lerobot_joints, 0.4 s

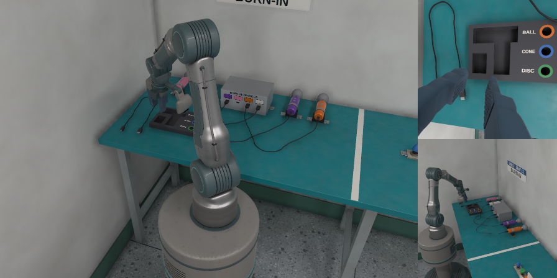R joints -73 10 119 -8 33 -109, 195 475 896, 17 27 -95, 17 -95 -25, 32. Torso joints 16. Base. Camera -568 -590 1724, 55 57 -61, 71 -70 -1
{"j1.pos": -73.2, "j2.pos": 9.7, "j3.pos": 119.1, "j4.pos": -8.4, "j5.pos": 33.4, "j6.pos": -109.0, "grip.pos": 36, "t1.pos": 15.9, "forward.pos": 0.0, "left.pos": 0.0, "turn_left.pos": 0.0}

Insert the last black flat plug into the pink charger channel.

{"j1.pos": -80.6, "j2.pos": 24.1, "j3.pos": 100.2, "j4.pos": -7.7, "j5.pos": 55.4, "j6.pos": -121.3, "grip.pos": 36, "t1.pos": 15.9, "forward.pos": 0.0, "left.pos": 0.0, "turn_left.pos": 0.0}
